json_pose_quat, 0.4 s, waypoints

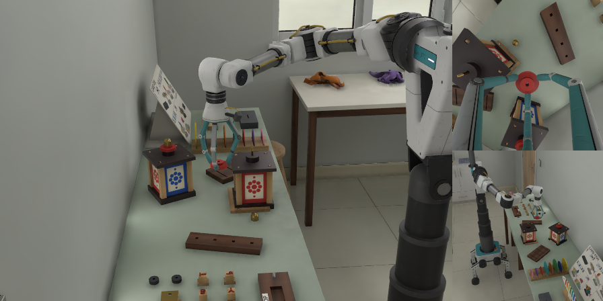R 515 -358 190, 0 0 -100, 96 29 0, 46, tips 0 -30 199, 25 15 198, -25 15 199. Base. Camera 554 1106 872, -4 -92 -40, -100 6 -3
{"arm": {"position": [0.515, -0.358, 0.190], "rotation": [0.001, 0.597, 0.803, 0.001], "gripper": 0.046, "thumb": [0.000, -0.030, 0.199], "index": [0.025, 0.015, 0.198], "middle": [-0.025, 0.015, 0.199]}, "base": [0.000, 0.000, 0.000]}

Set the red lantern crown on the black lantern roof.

{"arm": {"position": [0.416, -0.435, 0.230], "rotation": [-0.001, 0.686, 0.728, -0.003], "gripper": 0.031, "thumb": [0.000, -0.020, 0.197], "index": [0.013, 0.007, 0.195], "middle": [-0.013, 0.007, 0.196]}}
